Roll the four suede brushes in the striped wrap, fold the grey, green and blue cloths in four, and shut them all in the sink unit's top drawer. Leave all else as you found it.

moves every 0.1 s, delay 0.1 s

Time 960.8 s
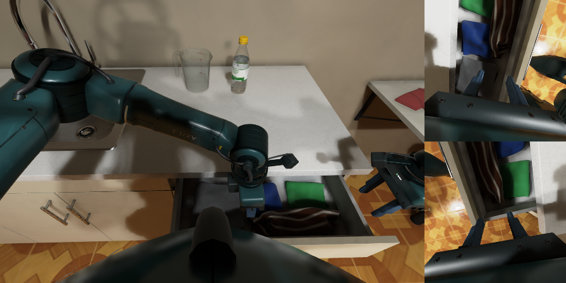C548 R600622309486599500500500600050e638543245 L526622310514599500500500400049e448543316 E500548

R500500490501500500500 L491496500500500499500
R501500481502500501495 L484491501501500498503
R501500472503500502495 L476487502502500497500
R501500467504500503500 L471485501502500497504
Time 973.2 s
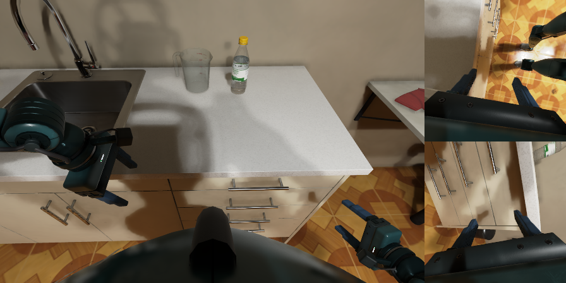C548 R595646312476546586500412547080e623574208 L455603312526596513500514401078e376534271 E500548

done
